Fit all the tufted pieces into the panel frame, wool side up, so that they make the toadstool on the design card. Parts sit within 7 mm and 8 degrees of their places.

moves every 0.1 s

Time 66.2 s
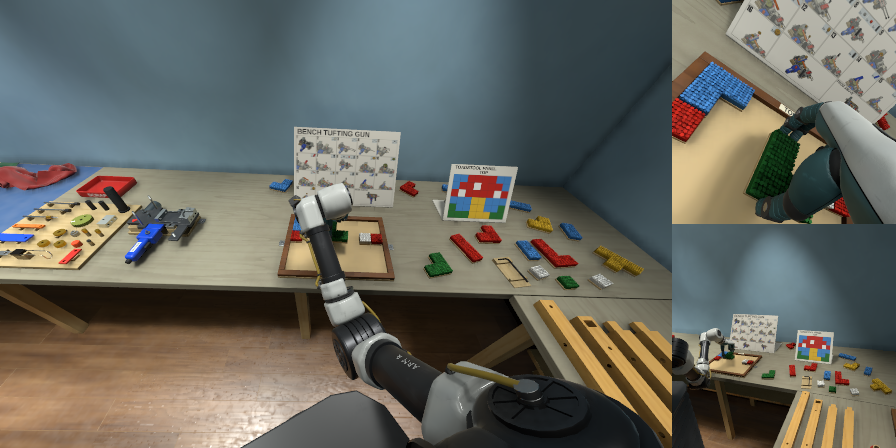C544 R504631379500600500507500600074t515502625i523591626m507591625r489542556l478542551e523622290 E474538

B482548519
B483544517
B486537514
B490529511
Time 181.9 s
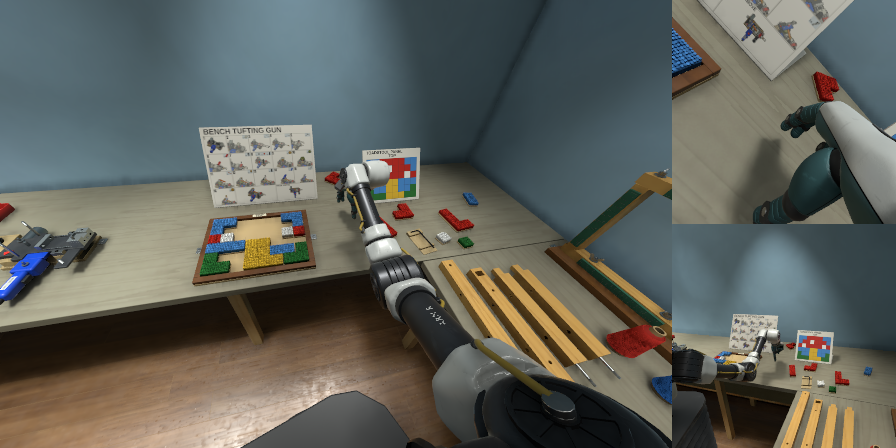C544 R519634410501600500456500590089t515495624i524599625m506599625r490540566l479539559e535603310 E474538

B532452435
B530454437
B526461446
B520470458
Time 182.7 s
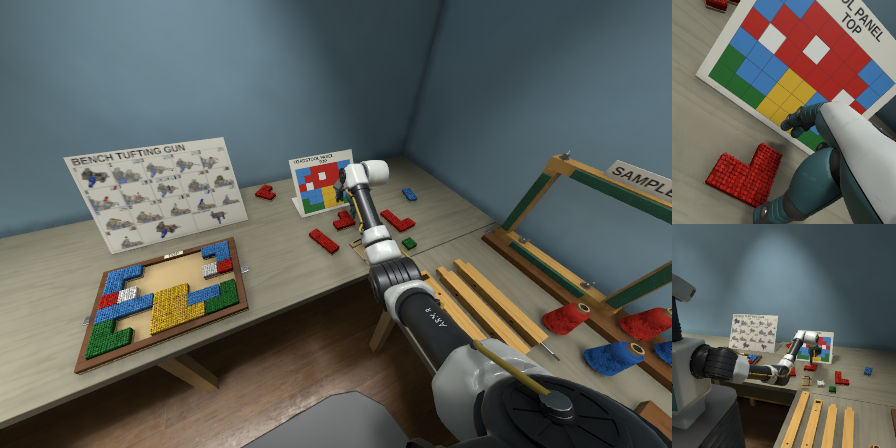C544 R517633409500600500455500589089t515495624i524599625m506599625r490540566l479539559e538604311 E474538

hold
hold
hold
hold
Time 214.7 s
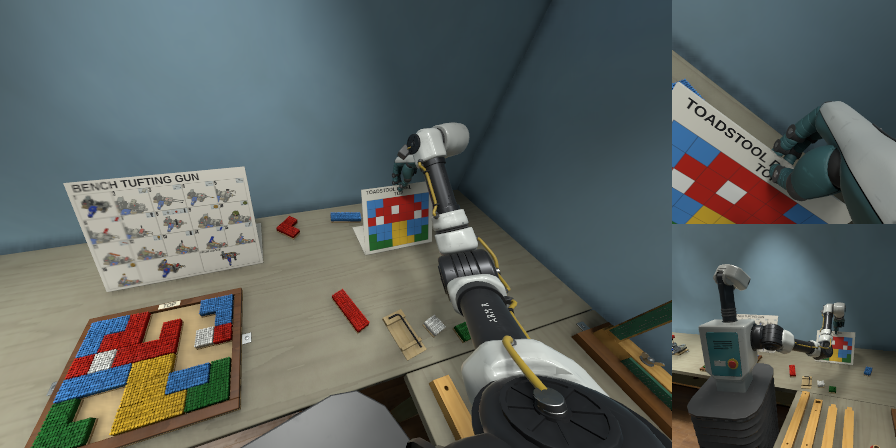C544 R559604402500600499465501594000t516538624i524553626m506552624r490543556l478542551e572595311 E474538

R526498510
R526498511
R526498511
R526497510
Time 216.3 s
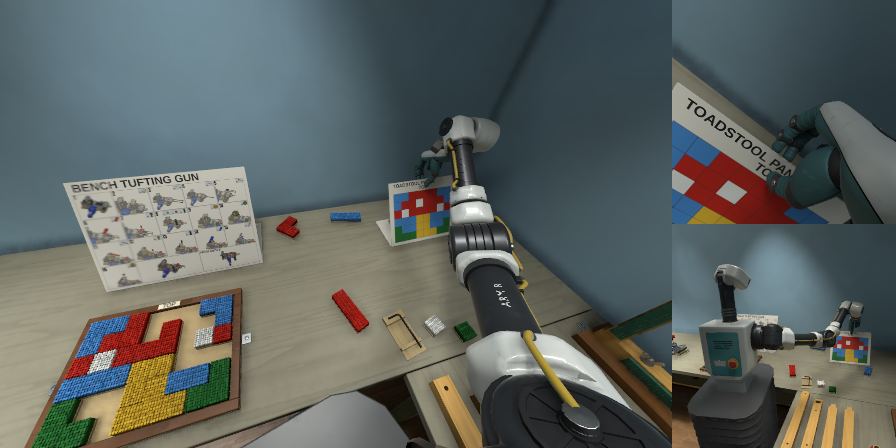C544 R581603412500600500465500594019t515530624i524564625m506563625r490541562l478540556e573581317 E474538

Rr500500502l500500503
Rr500500502l500500502
hold
Rr500500502
Rr500500502l501500501
hold
Rr500499501
Rl500499501
R500498497
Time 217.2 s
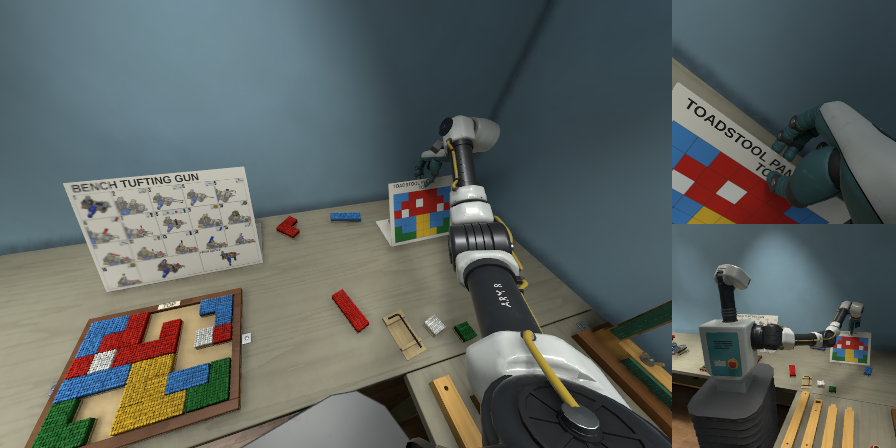C544 R581603412500600500465500594018t516531624i524564625m506564625r490540566l479540559e573581317 E474538

hold
hold
hold
R499493498500501500500
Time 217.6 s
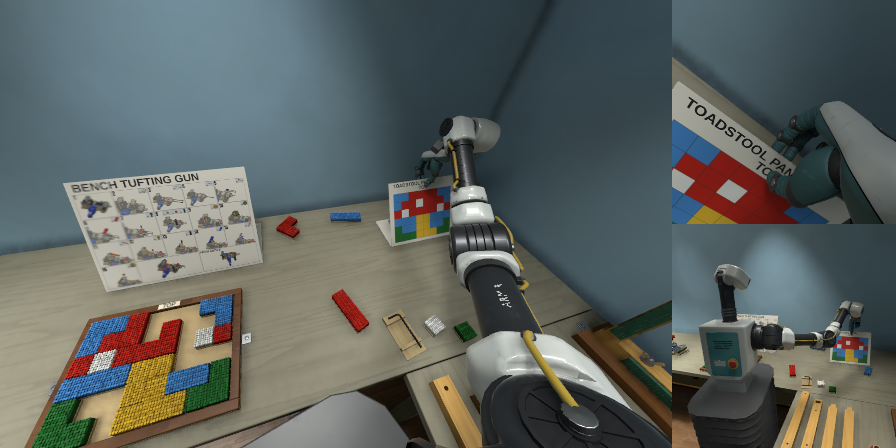C544 R581603412500600500466500594018t516531624i524564625m506564625r490540566l479539560e573581317 E474538

R499487498500502500500
R499481498500504500500
R499477497500505500500
R499479497500504500500
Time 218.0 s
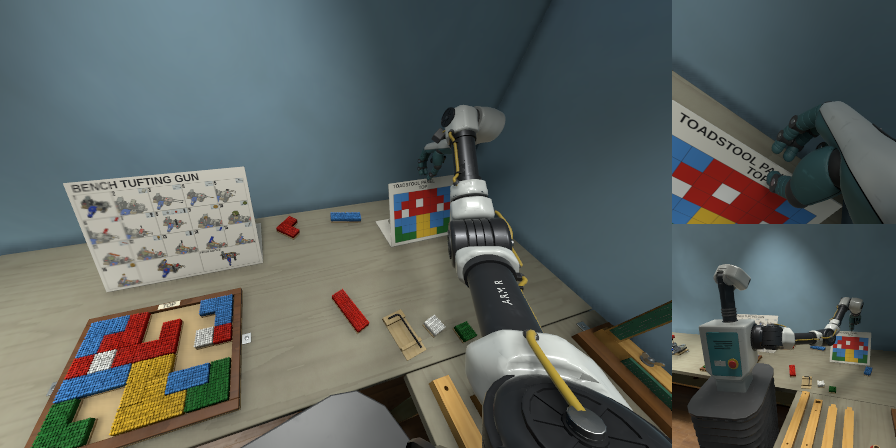C544 R581596412500600500471500596018t516531624i524564625m506564625r490540566l479539560e572579318 E474538

R499485497500502500500
R499492498500501500500
R499496498
hold
hold
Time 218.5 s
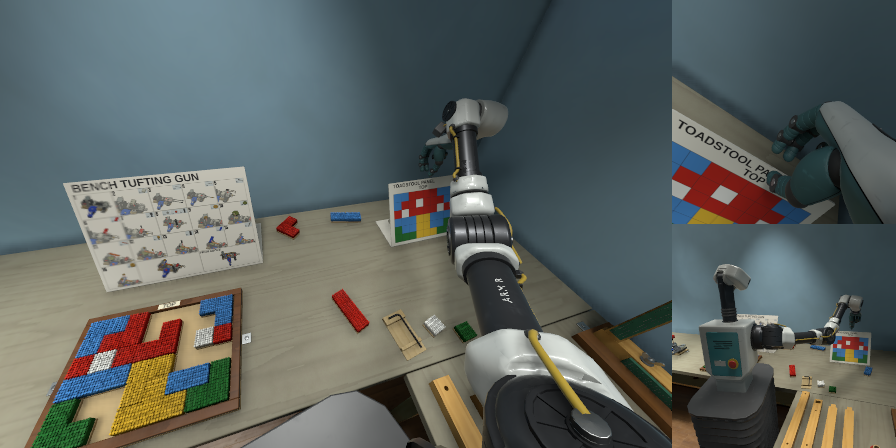C544 R581593412500600500472500596018t516531624i524564625m506564625r490540566l479539560e571577319 E474538

R500492496500499500500t499487500i500512500m501513500
R501485494500498500500t499475500i500524500m501525500
R503476491501496500500t500467500i499530500m500532500
R504470489500495500500m500523500
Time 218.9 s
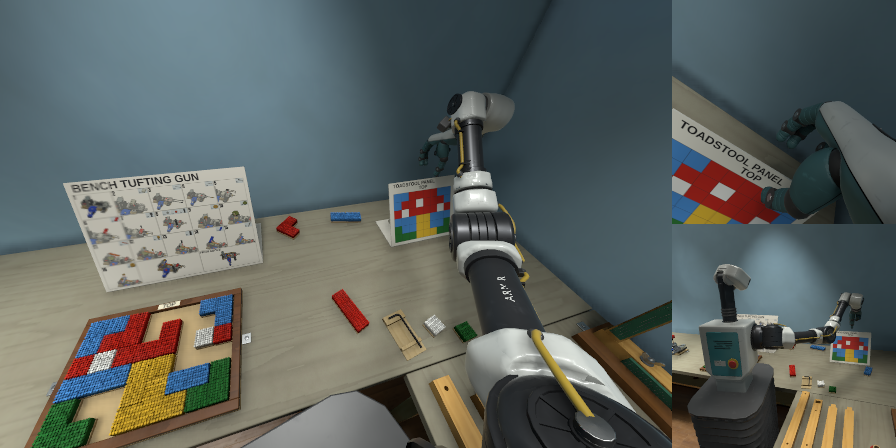C544 R582588410500600500469500595064t515508625i524587626m507587626r490540566l479539560e572575319 E474538

R504465488500494500500i500512500
R503466488500494500500
R503473490500496500500
R502482492500497500500
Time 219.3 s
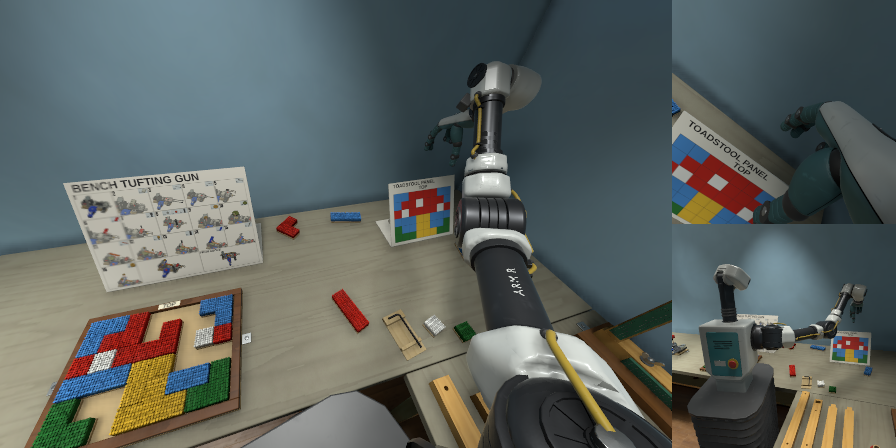C544 R584575406500600500462500593089t515495624i524599626m506599626r490540566l479539560e572567321 E474538

R500490495
hold
hold
hold
B500500501
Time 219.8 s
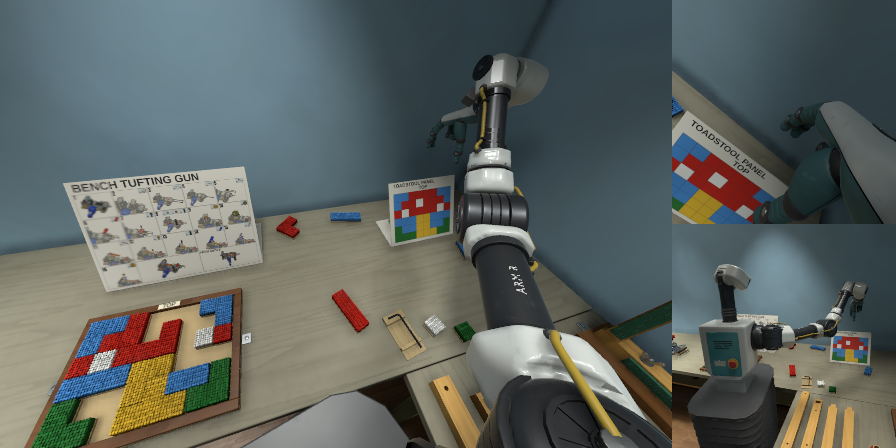C544 R584573406500600500461500592089t515495624i524599626m506599626r490540566l479539560e572566321 E474538

B499503508
B498508520
B497514535
B495519548
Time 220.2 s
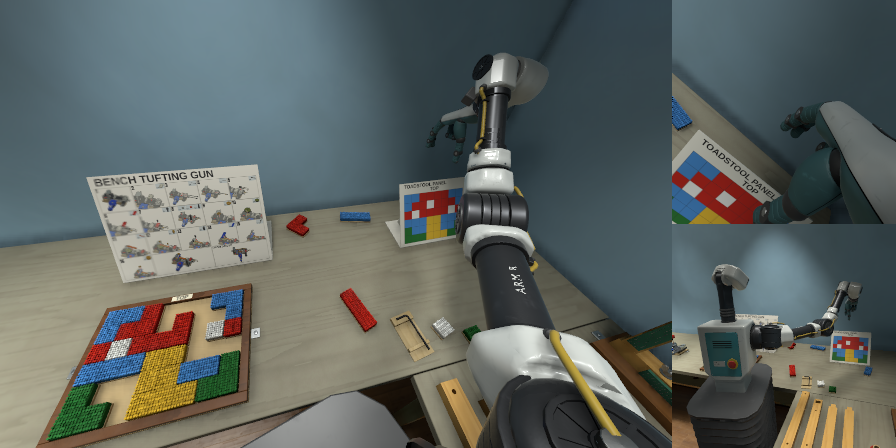C544 R583574405500600500461500592089t515495624i524599626m506599626r490540566l479539560e571566320 E474538

B494523557
B493526565
B492528570
B492528572
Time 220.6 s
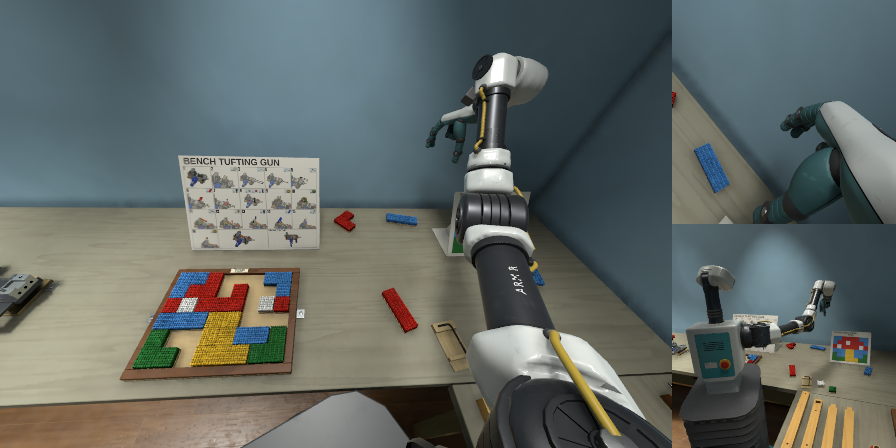C544 R584573405500600500461500592089t515495624i524599626m506599626r490540566l479539560e572566320 E474538

B492527570
B492526566
B494523558
B495519548
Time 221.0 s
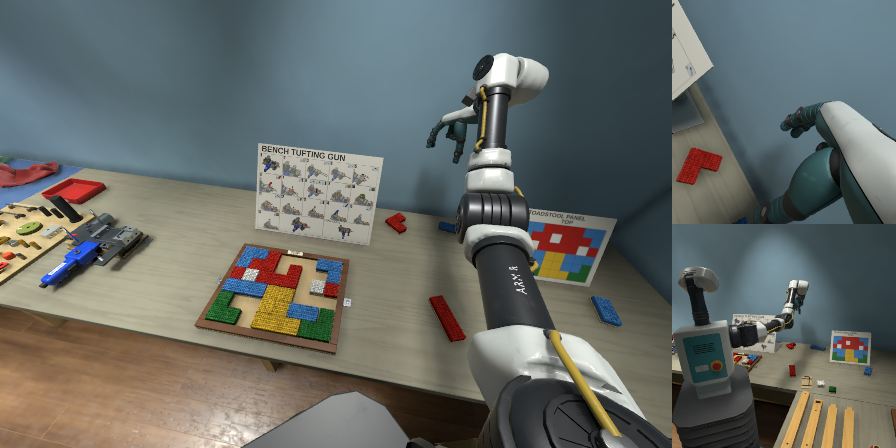C544 R584573406500600500461500592089t515495624i524599626m506599626r490540566l479539560e573566321 E474538

B496513535
B498508521
hold
hold
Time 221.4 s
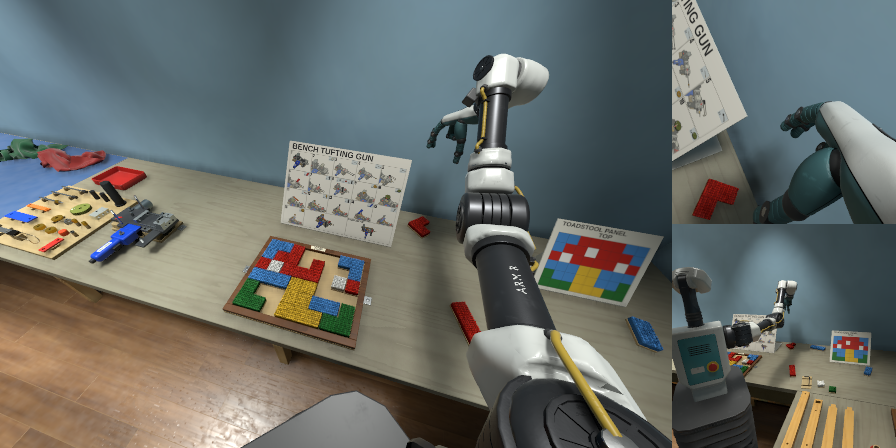C544 R585573406500600500461500592089t515495624i524599626m506599626r490540566l479539560e573566321 E474538

hold
hold
hold
R498505496
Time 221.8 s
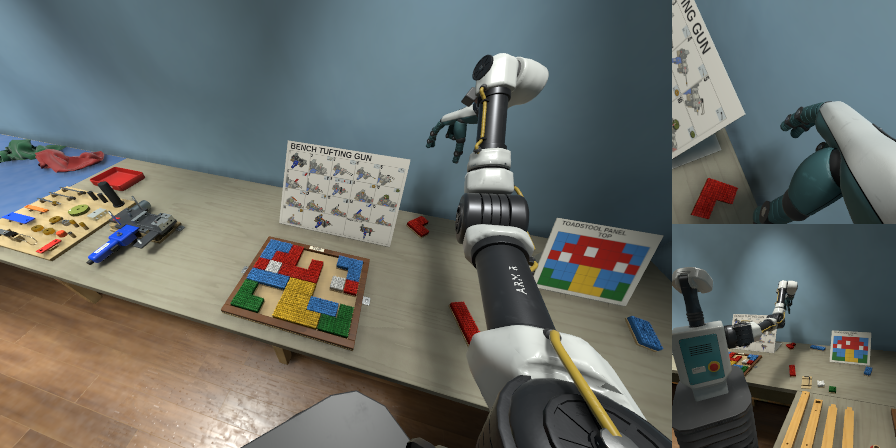C544 R584573406500600500461500592089t515495624i524599626m506599626r490540566l479539560e572566321 E474538

R500514496500499500500
R501527495500498500500
R501536494500498500500
R501544493500497500500
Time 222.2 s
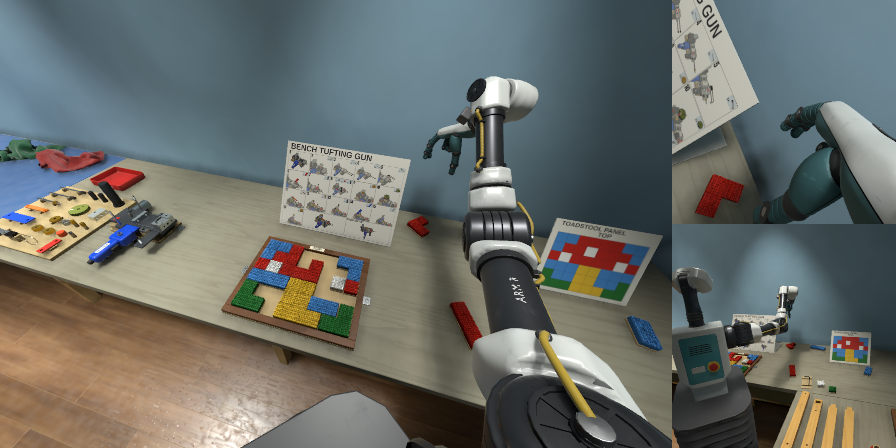C544 R584584404500600500459500591089t515495624i524599626m506599626r490540566l479539560e578575317 E474538

R501547493500497500500
R500548493500497500500
R500548493500497501500
R500548493501497501500
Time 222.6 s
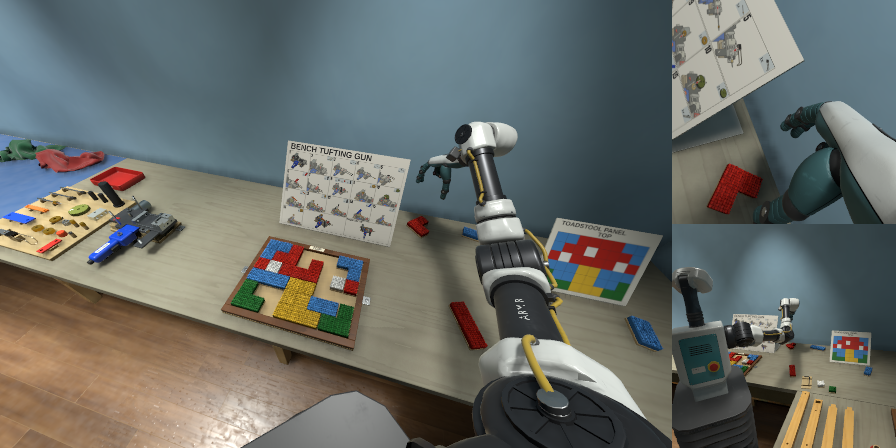C544 R585606402500600499454501589089t515495624i524599626m506599626r490540566l479539560e586585308 E474538

R500548493501497500500
R501546493500497500500
R500545494500497500500
R500541495
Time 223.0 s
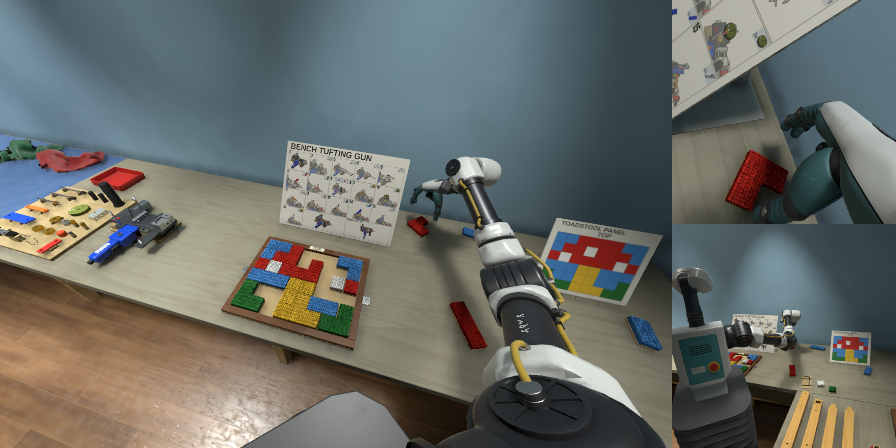C544 R585627400500600500450500587089t515495624i524599626m506599626r490540566l479539560e589592302 E474538

R500537496500499500500
R500528496500499500500
R499518497
R499507498
